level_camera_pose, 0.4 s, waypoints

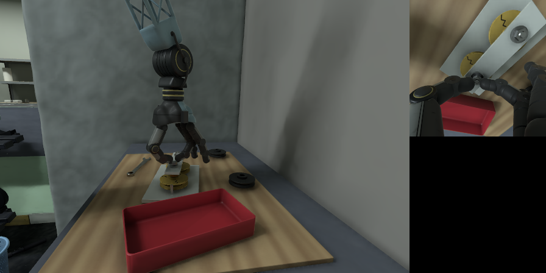R -86 194 551, 0 100 0, 78 0 62, 8, tips 0 -18 158, 30 95 176, 0 14 161, -30 97 175. Camera 299, 1 21 98, 100 -2 0
R479549388500600500578500562008t500500500i500500500m500500500r500500500

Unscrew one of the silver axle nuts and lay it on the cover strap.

R479548388500600500565500576000t500509496m500486492r500498501
